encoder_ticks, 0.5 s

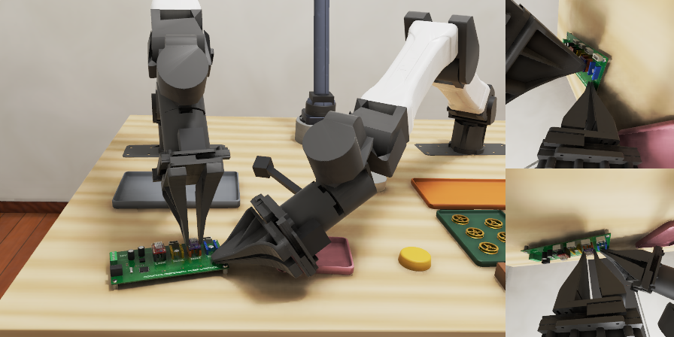R joints 6 8 122 12 87 -4, 454 -253 31, 60 12 -79, -20 98 0, 14. L joints 41 64 54 9 63 69, 480 -218 19, 23 -81 -54, -11 53 -84, 1. Camera 1031 -228 361, -92 8 -38, 8 100 2
2115,2144,3439,2184,3033,1998,14,2516,2778,2665,2149,2762,2831,1

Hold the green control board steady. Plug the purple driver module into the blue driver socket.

2115,2134,3422,2210,3037,1997,10,2517,2783,2655,2156,2763,2831,2
